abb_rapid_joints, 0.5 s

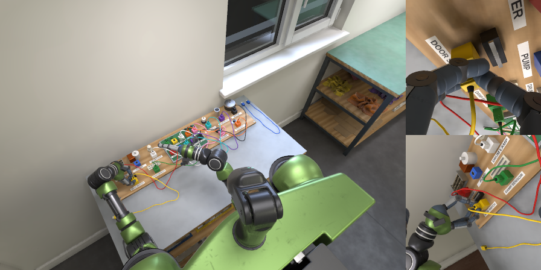R joints -7 -2 136 39 -50 144, 562 -69 1026, 68 37 -63, -45 -47 -76, 126, tips 0 -75 146, 12 74 146, -12 74 146. L joints 3 27 85 39 -78 158, 662 137 856, -6 -36 -93, 87 -48 13, 0, tips 0 8 143, 12 6 140, -12 -16 146. Torso joints 537. Base. Camera -48 158 1995, 51 -33 -79, -56 -83 -2
T_ROB_R: MoveAbsJ [-6.9,-1.8,135.6,38.9,-50.2,144.1], vmax, fine, tool0;
T_ROB_R: g_MoveTo 126.1;
T_ROB_R: Set_thumb [0.0,-75.4,145.5];
T_ROB_R: Set_index [11.5,73.5,146.4];
T_ROB_R: Set_middle [-11.5,74.1,146.5];
T_ROB_L: MoveAbsJ [3.3,26.9,85.1,38.7,-78.2,158.0], vmax, fine, tool0;
T_ROB_L: g_MoveTo 0.0;
T_ROB_L: Set_thumb [0.0,7.5,142.9];
T_ROB_L: Set_index [11.5,6.1,140.2];
T_ROB_L: Set_middle [-11.5,-15.7,145.9];
Set_torso [537.0];
Set_base [0.0,0.0,0.0];

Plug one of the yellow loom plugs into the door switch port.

T_ROB_R: MoveAbsJ [-6.9,-1.6,135.4,38.8,-50.3,144.2], vmax, fine, tool0;
T_ROB_R: Set_index [11.5,73.8,146.3];
T_ROB_R: Set_middle [-11.5,73.8,146.2];
T_ROB_L: MoveAbsJ [3.9,26.5,83.8,40.5,-76.9,156.7], vmax, fine, tool0;
T_ROB_L: Set_thumb [0.0,-19.5,126.9];
T_ROB_L: Set_index [11.5,20.1,130.5];
T_ROB_L: Set_middle [-11.5,21.7,123.1];
Set_base [0.0,-0.1,0.0];
